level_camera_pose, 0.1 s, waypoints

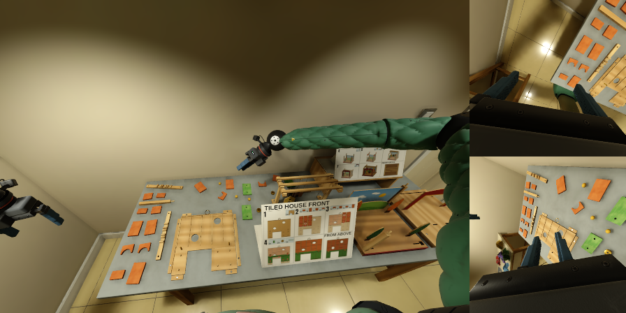R 35 528 532, -70 71 -7, 57 61 55, 29. L -650 511 240, 0 100 0, 95 0 32, 110. Base. Camera 805, 0 65 76, 100 0 0
R509632383430571493557561555029 L338628310500600500595500532110 B500500500

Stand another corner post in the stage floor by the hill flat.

R500632383428570493552560561029 B500499500
